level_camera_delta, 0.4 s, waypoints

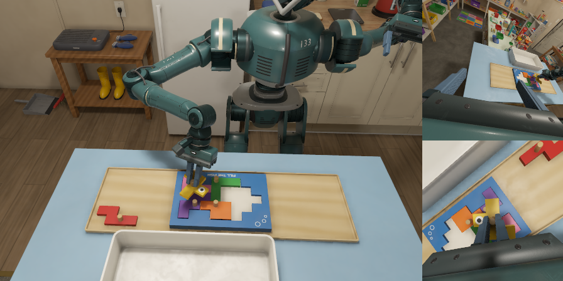R -54 743 601, -14 94 -31, -90 1 44, 13. L 573 462 840, -25 50 -83, -97 -17 19, 110. Base. Camera 847, 0 69 72, 100 0 0

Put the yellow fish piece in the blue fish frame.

R620507470499443500487 L500500500500500500500 B500500500
